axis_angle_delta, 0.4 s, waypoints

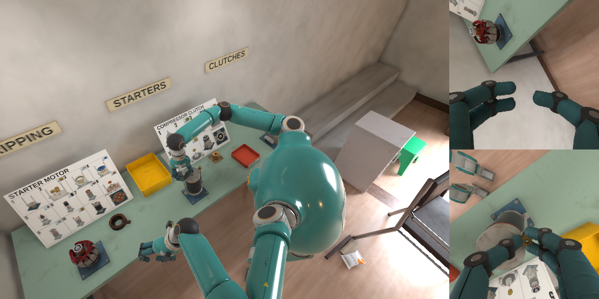R 495 48 194, 0 0 -100, 87 49 0, 2, tips 0 -10 145, 12 9 147, -12 9 146. L 425 432 242, 54 27 -79, -76 -25 -60, 20, tips 0 19 130, 12 -18 131, -12 -18 131. Base. Camera 100 606 1087, 22 -65 -73, -95 -32 0

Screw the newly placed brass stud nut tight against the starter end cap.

right position: -0.1 0.2 0.2; rotation: 0.00 0.00 -1.00 43.7; gripper: 0.0; thumb: 0.0 1.2 -0.5; index: 0.0 -1.0 -0.4; middle: 0.0 -0.7 -0.3
left position: 0.0 0.0 0.0; rotation: -0.94 -0.34 0.06 0.4; thumb: 0.0 0.0 0.0; index: 0.0 -0.1 0.0; middle: 0.0 0.0 0.0
base: 0.0 0.0 0.0
